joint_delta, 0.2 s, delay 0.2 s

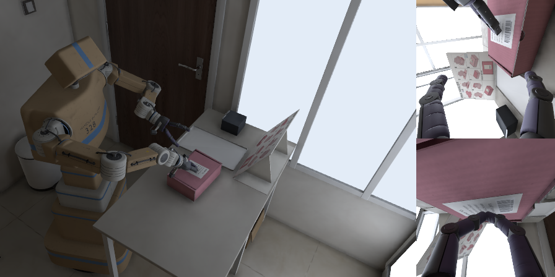R joints 95 19 -105 75 -31 -2 10, 593 -38 94, 47 53 -70, -75 66 0, 0, tips 0 -5 144, 0 4 146. L joints 59 25 -75 123 6 -83 59, 506 64 179, 89 -23 -39, -35 17 -92, 126, tips 0 75 146, 0 -74 147. Torso joints 420. Base. Camera 691 -1168 1297, -3 75 -66, 99 13 10

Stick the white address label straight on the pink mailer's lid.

R486498497495511496492500t500513492i500475485 L507501492497502501507500t500500500i500500500 B500500500
